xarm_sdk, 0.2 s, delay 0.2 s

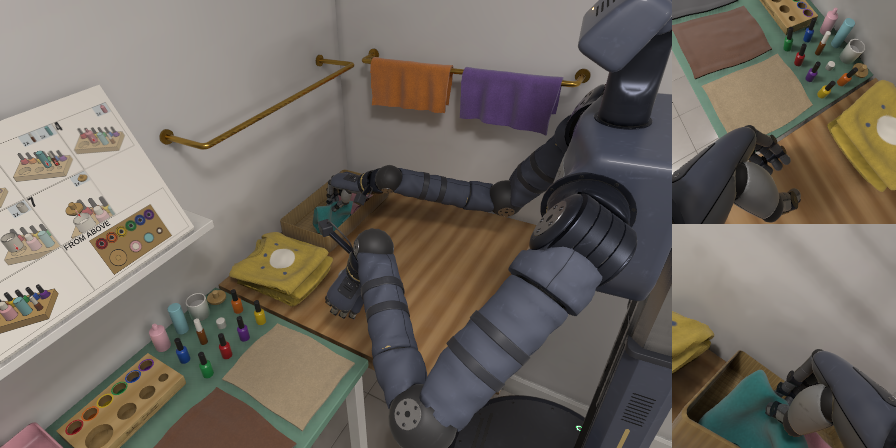R 710 -174 109, 47 -5 -88, 88 -8 47, 2, tips 22 33 125, 22 52 126, 3 47 126, -12 47 122, -28 49 109. L 495 157 132, 29 -67 -68, -31 -74 60, 32, tips 15 -23 124, 21 -70 125, 4 -70 125, -13 -70 122, -28 -73 109. Base. Camera 95 819 858, 43 -70 -58, -88 -47 -8
right.set_servo_cartesian([710.5, -174.4, 109.0, 151.8, 0.2, 84.4])
right.set_gripper_position(18)
right.move_thumb(22.4, 32.6, 124.6)
right.move_index(21.7, 51.8, 126.1)
right.move_middle(3.3, 47.5, 125.8)
right.move_ring(-12.4, 47.3, 122.0)
right.move_little(-27.8, 49.2, 109.4)
left.set_servo_cartesian([495.4, 157.3, 131.5, 138.8, -25.0, -2.4])
left.set_gripper_position(286)
left.move_thumb(15.2, -23.0, 124.3)
left.move_index(20.6, -70.4, 125.1)
left.move_middle(4.2, -70.2, 125.2)
left.move_ring(-12.7, -70.4, 122.0)
left.move_little(-27.6, -73.1, 109.0)
base.move(0.0, 0.0, 0.0)

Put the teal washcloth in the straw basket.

right.set_servo_cartesian([728.3, -175.4, 92.9, 152.7, 0.3, 84.4])
right.set_gripper_position(4)
right.move_thumb(21.4, 75.3, 101.6)
right.move_index(18.0, 25.2, 111.9)
right.move_middle(5.5, 35.1, 118.4)
right.move_ring(-12.3, 48.1, 121.2)
right.move_little(-27.7, 49.2, 109.4)
left.move_thumb(15.1, -22.6, 124.3)
left.move_index(20.7, -70.5, 124.8)
left.move_middle(4.2, -70.1, 125.2)
left.move_little(-27.5, -73.1, 109.0)
